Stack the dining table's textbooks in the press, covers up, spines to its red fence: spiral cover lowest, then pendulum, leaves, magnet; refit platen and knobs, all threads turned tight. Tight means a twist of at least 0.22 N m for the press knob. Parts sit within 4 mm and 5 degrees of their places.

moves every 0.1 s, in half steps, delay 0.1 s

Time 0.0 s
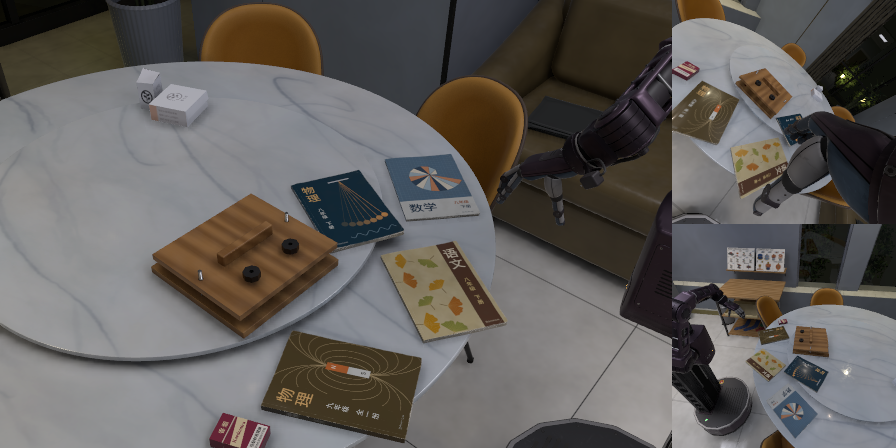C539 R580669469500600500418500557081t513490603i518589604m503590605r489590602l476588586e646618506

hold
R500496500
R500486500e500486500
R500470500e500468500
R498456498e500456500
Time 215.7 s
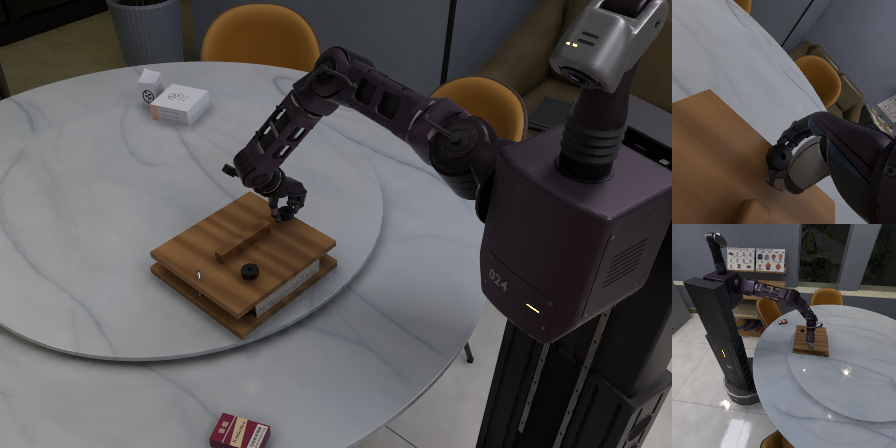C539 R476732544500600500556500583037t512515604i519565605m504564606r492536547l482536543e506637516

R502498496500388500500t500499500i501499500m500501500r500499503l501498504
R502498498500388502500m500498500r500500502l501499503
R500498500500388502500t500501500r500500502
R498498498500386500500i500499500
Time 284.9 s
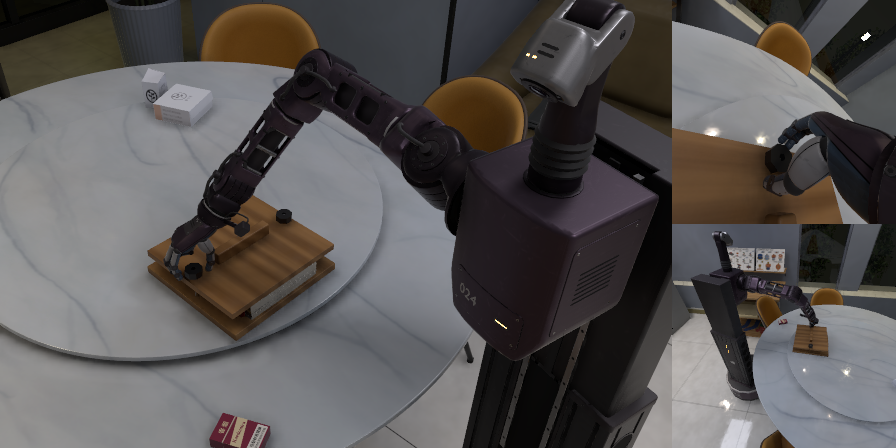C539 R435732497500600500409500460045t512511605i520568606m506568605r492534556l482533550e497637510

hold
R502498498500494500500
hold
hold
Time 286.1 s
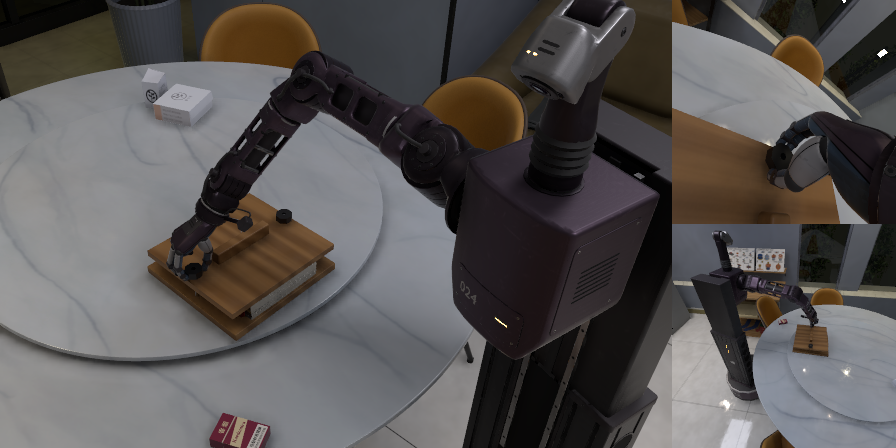C539 R435732497500600501411500454027t512520604i520560605m505559605r492534554l482533549e497637510

R500498498500548500500t505537483i498479493m500481492r500500498l501500498
R502498498500552500500t506538482i497479493r500500498l500500498
R502498498500554502500m499480492r500500498l500500498
R502498498500558502500r500500498l500500498
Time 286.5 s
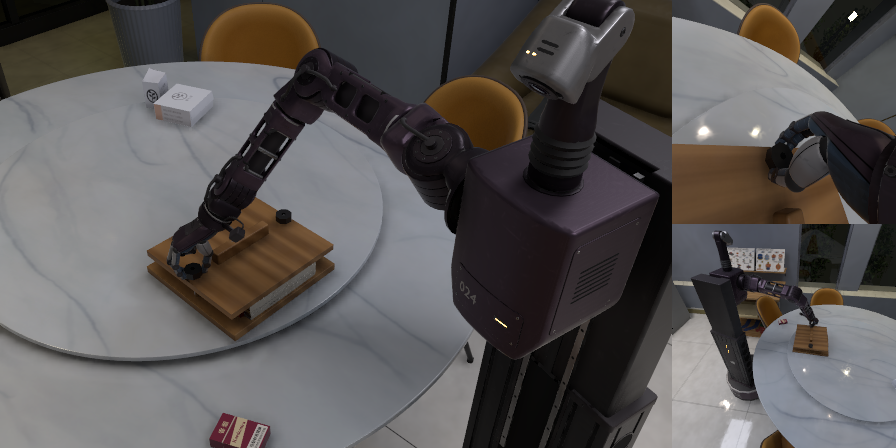C539 R434732497500600500401500486026t511521604i521559605m506559605r492534551l483533546e498637511

R502498498502576500500
R500498498500598500500r499500498l500501498
R500498498500608500500
R500498498500614500500t505537482m500482492r500501498
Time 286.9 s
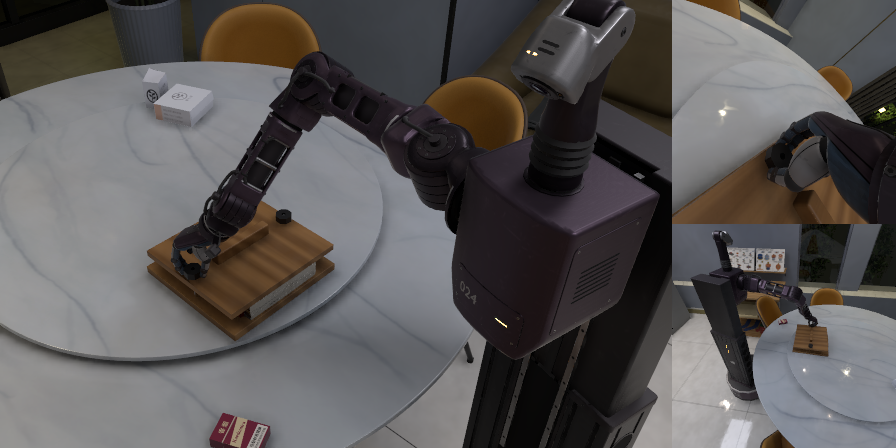C539 R434732497500600500410500544026t512520604i520559605m505558605r492534549l482533544e497638510

R500498500502614500500t505536483i498480493l500501499
R500498500502616500500e440520446
R500500500500616500500t505535484i497482494m499484493r500501499
R500498500500614500500
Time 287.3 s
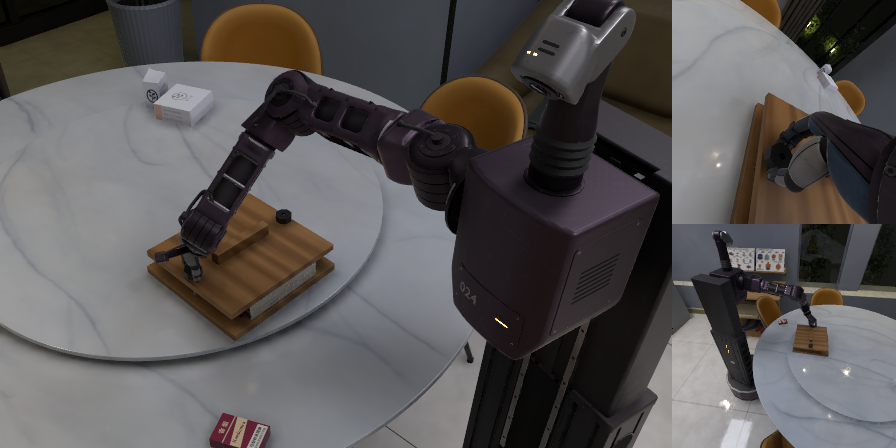C539 R435732497500600500471500596026t512520604i521558605m506558605r492535548l482535543e487642501

R500498500502612498500t505535485r499501499l500501500e451520435
R502498502502610498500
R502498500500590500500t505536484e464514442
R502498502500564502500r500501500e468508452
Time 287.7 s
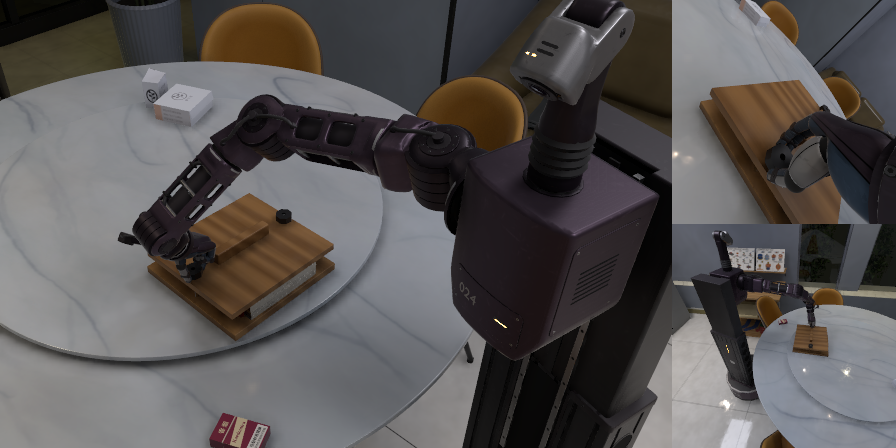C539 R435732497500600500547500588026t512519604i519559605m505558605r491536547l482535543e477646489

R500498502500534502500
hold
hold
Rt505530489i499485496m499486495
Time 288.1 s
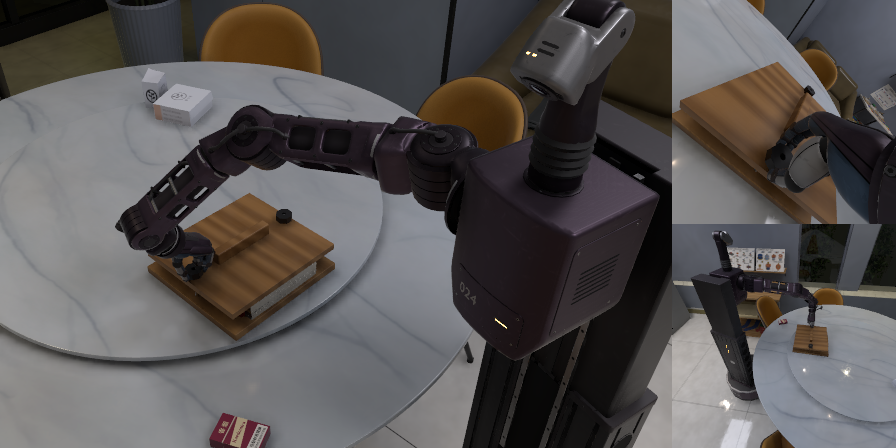C539 R435732497500600500565500576026t512520604i519559605m505558605r491536547l482536543e473647483

R500498500502496500500t502512497i499494498m500494498
R500498500502480500500t500499500i500501500m500501500
R500498500500460500500t500497500i499503500m501503500
R502498502500428500500t500496500i500504500m501504500
R502500500500402500500t500491500i500510500m500510500r500500502l500500502
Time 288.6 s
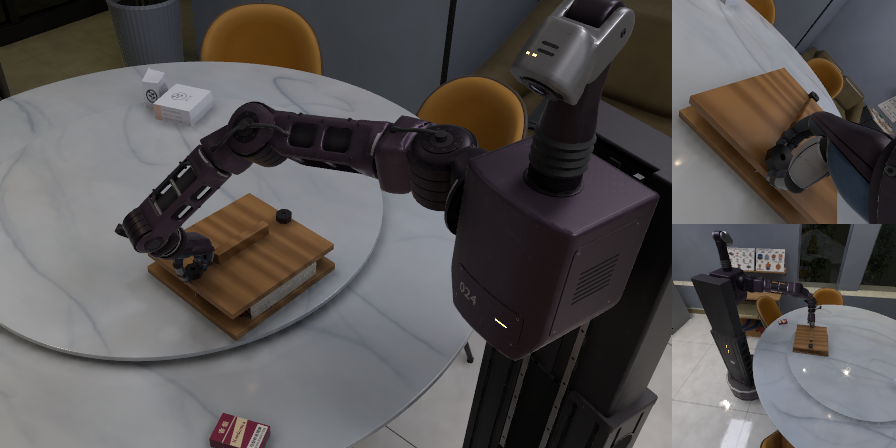C539 R434732497500600501554499584031t512517604i520561605m505560605r491536547l482536543e474646485

R502500498498390500500t501491500i500506500r500498505l500498504
R504498498498388500500t501496500i500503500m500504500r500499503l501497504
R504498498500388500500t501501500r500499505l501498504
R502498498500386500500t500502500m500498500r500499504l500500502
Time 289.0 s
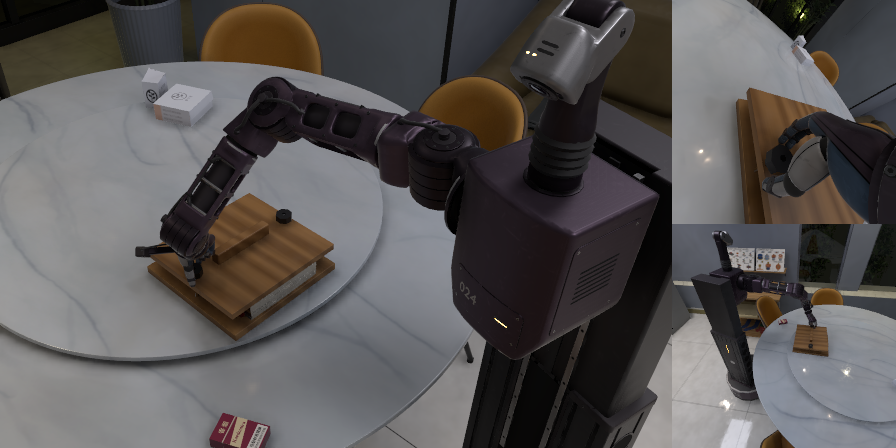C539 R434732498500600500482500598048t512509604i519568605m505569605r492535551l482534546e482641497

R500500498500386500500m500499500l500500502
R500498500498386500500
R502498500498388500500r500500501l500500501
R502498500500392500500l500500501
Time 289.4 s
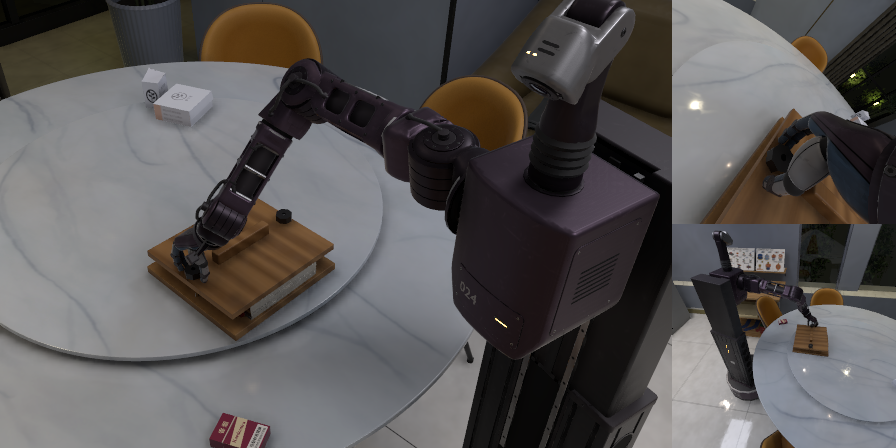C539 R434732497501600501416500554045t513510604i520568605m505568605r492534555l482533549e494639508

R502498502500414502500
R500498502498444502500
R500498500498460500500
R500498500500462500500
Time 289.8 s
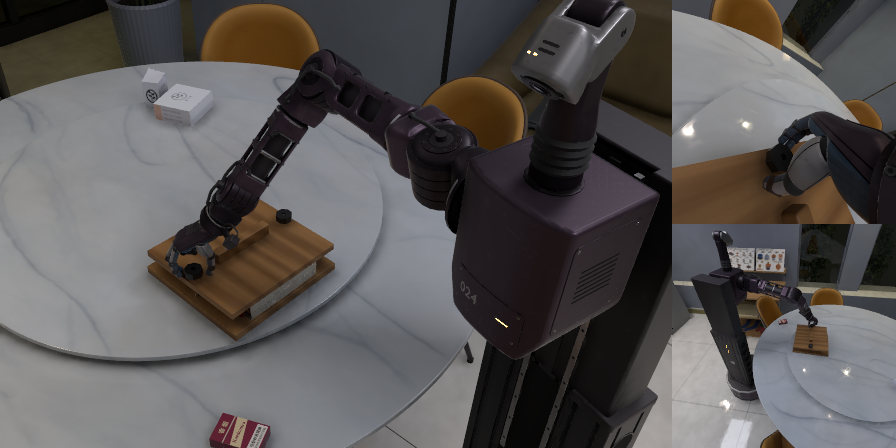C539 R435732497500600501400500496045t513510604i520568605m505568605r492534555l482533550e500638512

R500498498500462500500
R500498498500460500500
R500500498500458500500
R500500500500462498500
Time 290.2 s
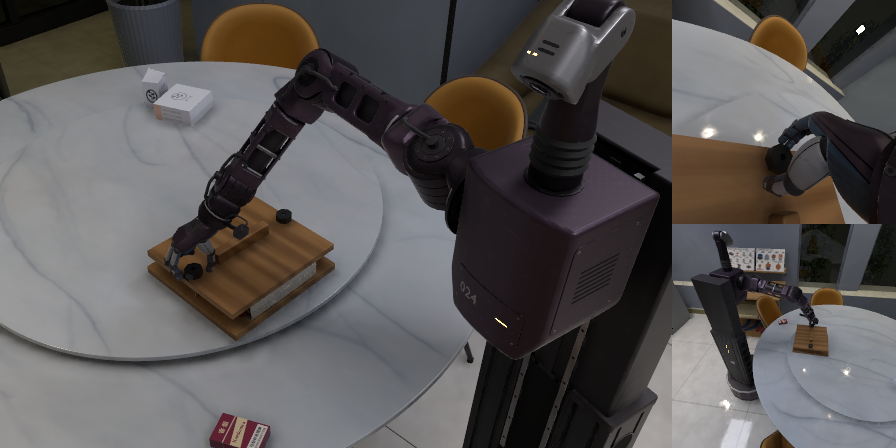C539 R435732497499600500405500468045t513510604i520568605m505568605r492534555l482533550e498637511

R500498498500478498500
R502498498500492500500
hold
hold
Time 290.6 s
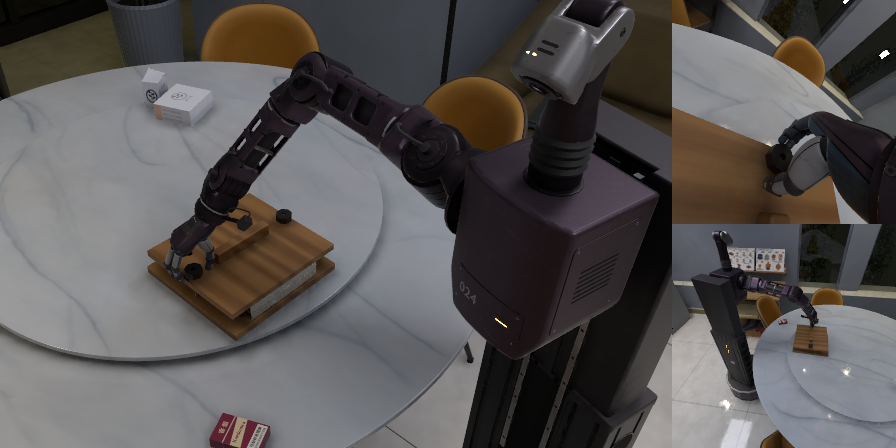C539 R435732497500600500413500451045t513510604i520568605m505568605r492534555l482533550e497637510

Rt500502500i500498500m500497500
Rt500512500i500488500m500488500
Rt500512500m500488500
R500498498500502500500t500511500i500493500m500494500
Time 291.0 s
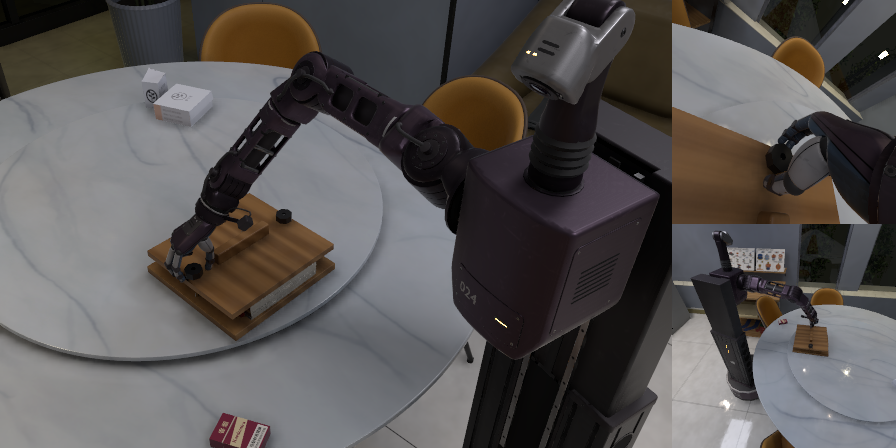C539 R435732497500600500413500451038t513514605i520564605m505564606r492534555l482533550e497637510

Rt501505499i500497499m500497498
R502500500500504500500t502521493i499490497m499490495r500500498l501500498
R500500498500518500500t504534485i498482494m499483492
R500498498500534500500t504536483i498480494m499481492r500500497
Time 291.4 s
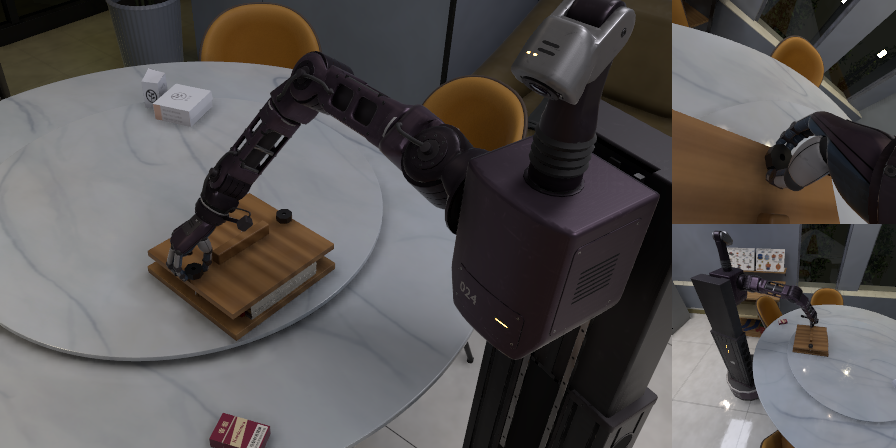C539 R435732497500600500412500453029t513519605i520560605m505560605r492534555l482533549e497637510

R500496498500542500500t504538482i497478493m499479492l501500498
R500498498500542500500i497479493r500500498
R502498500500542500500m500479491r500500498l500500498
R502498500502540502500r500500498l500500498
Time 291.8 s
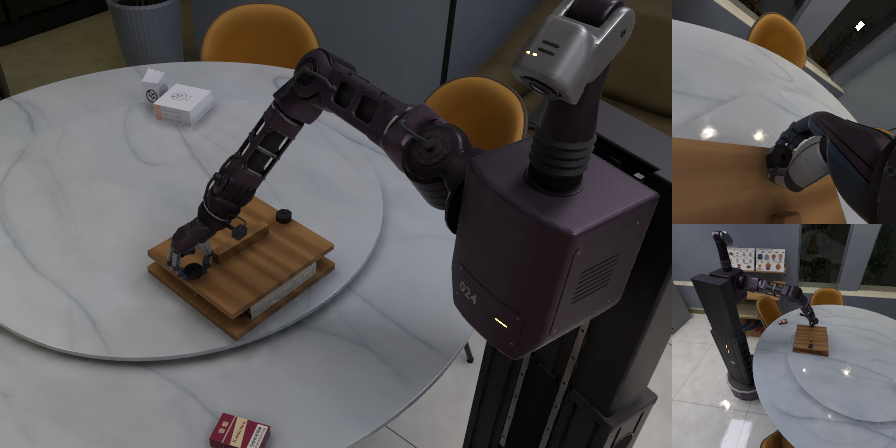C539 R434732497500600500403500477026t513520604i520559605m504559605r492534552l483533547e498637511

R502498500502540500500t504536483i497480493m500480491r500500498
R502498498500552500500t504535484i496482494m498481492r500500498l500501498
R502500498500580500500t504534485m498482492r500500498
R502498498500602500500t504533486i497483495m499482493r500501498
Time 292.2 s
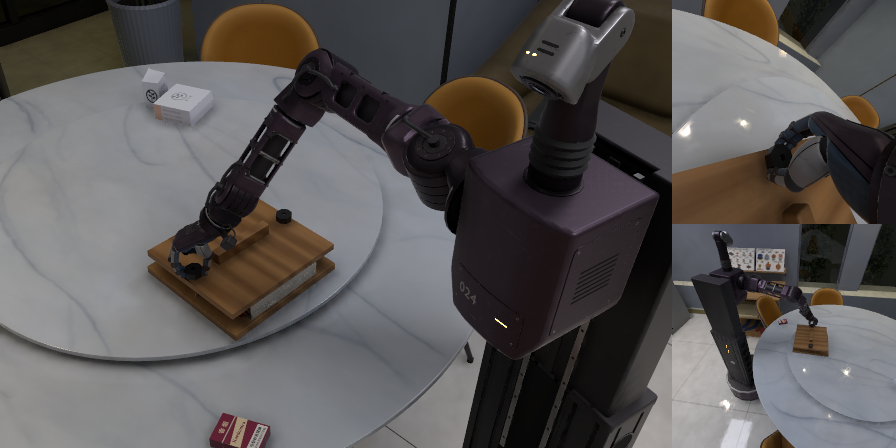C539 R434732497500600500400500510027t513520604i521558605m506559605r492534550l482533545e498637511

R500498500500612500500i498482494l500501499
R500500500502612500500
R500498500502614500500e440518450
R500498500502616500500i497483494m499483493r500501499
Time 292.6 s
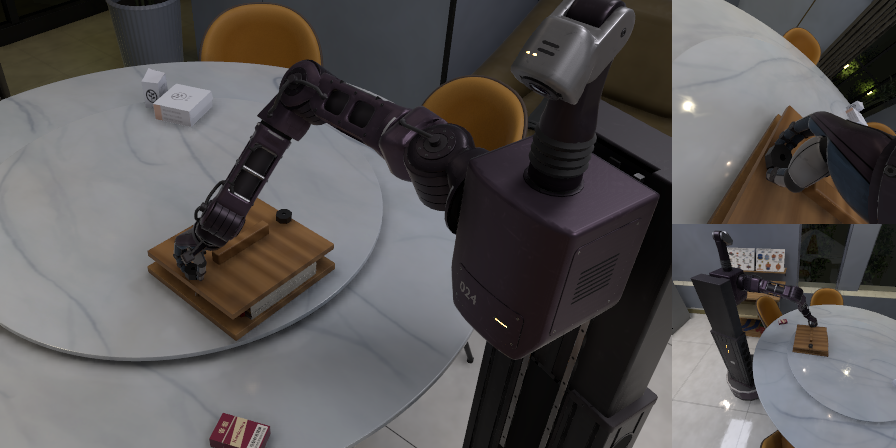C539 R434732497500600500435500576027t513519604i521558605m506559605r492535548l482535543e491641506

R500498498502614500500
R502500500500614500500t504533487i497485495m499484493e445522436
R500498500500612500500
R500498498500600500500
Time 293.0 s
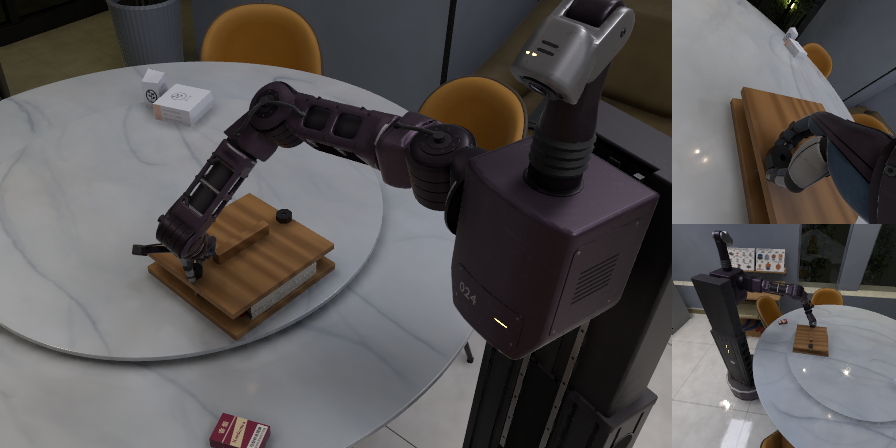C539 R435732497500600500511500599027t513519604i521558605m506559605r492535547l482535543e480644494

R502500498500576500500e468520448
R502498498500548500500t505534486i497483495m499483493r499501500
R500498498
Re493498488
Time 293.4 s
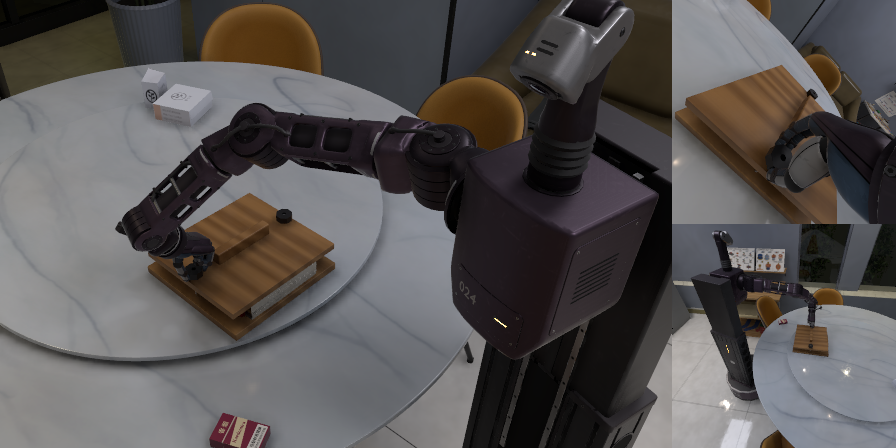C539 R435732497500600500563500578027t512519604i521558605m506559605r492536547l482535543e473648484

R502498500500500500500
hold
hold
hold
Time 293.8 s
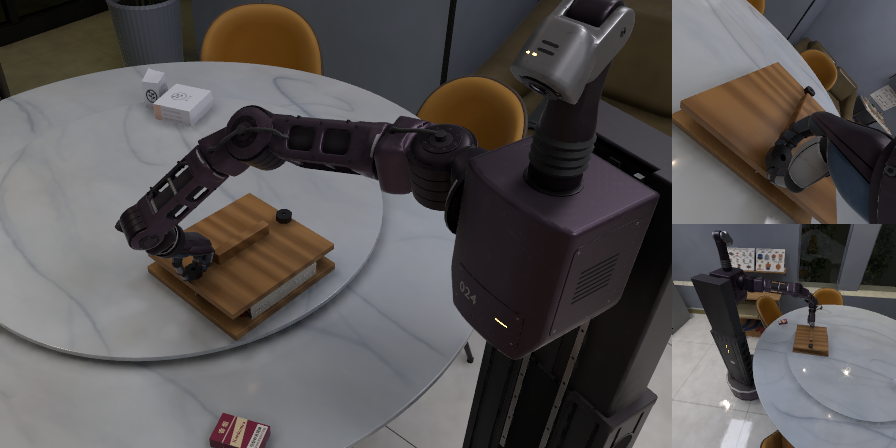C539 R435732497500600500564500576027t512519604i521558605m506559605r491536547l482535543e473647482

hold
Rt505533486
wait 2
Rt503519495i498491498m499491497
R502498500500496500500t500502500i500499500m500499500
R502498500500482500500t500498500i500502500m500502500
R502498500500460500500t500497500i500504500m501504500
R502498500500430502500t500492499i500509499m500509499r500500501l500500501
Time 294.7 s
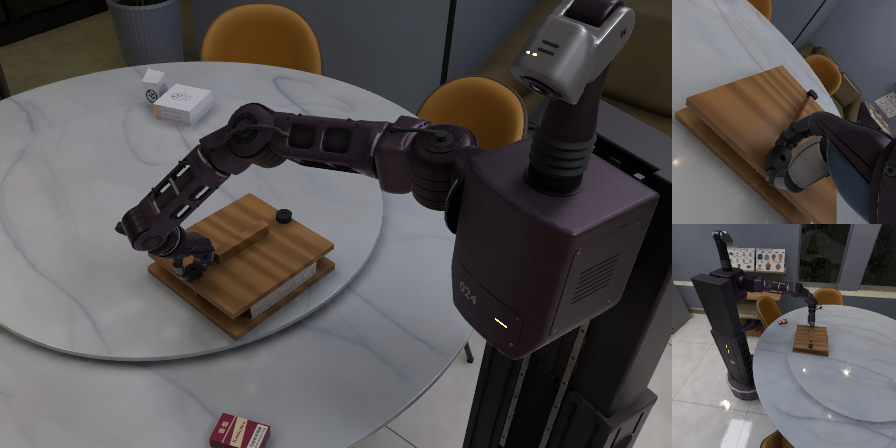C539 R434732497501600500557500582031t513517605i521560606m506560605r491536547l482535543e473647483

R504498500500404500500t499491500m500508500r500498503l500499503
R504498498500390500500t500495500i499504500m499504500r501497504
R504498498500386500500t500499500r500500504l501499504e557490568
R502498498500388502500t500502500r500500503l500500503
